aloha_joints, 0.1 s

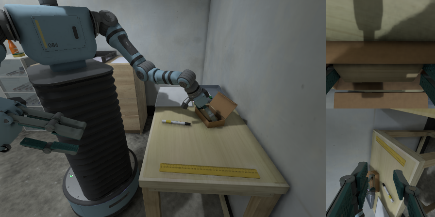R joints 39 15 83 66 -85 41, 555 -126 223, 44 77 -47, -23 -41 -88, 40. L joints 35 16 61 -13 -79 55, 517 442 24, 24 47 -85, -89 47 1, 115. Torso joints 269. Camera 861 -137 421, -67 56 -49, 66 75 -3
[0.609, 0.285, 1.073, -0.226, -1.374, 0.966, 0.96, 0.675, 0.264, 1.454, 1.151, -1.475, 0.718, 0.34, 0.269]

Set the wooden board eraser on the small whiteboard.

[0.611, 0.284, 1.069, -0.228, -1.375, 0.970, 0.84, 0.676, 0.264, 1.453, 1.151, -1.475, 0.718, 0.33, 0.269]
